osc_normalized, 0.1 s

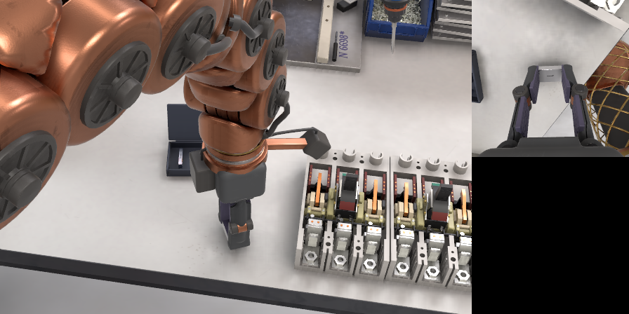R 564 233 28, 0 0 -100, -33 -94 0, 29. Camera 276 -159 675, 40 55 -73, 81 -59 1

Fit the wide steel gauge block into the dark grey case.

[0.009, 0.018, 0.051, 0.002, -0.002, 0.112, 0.56]
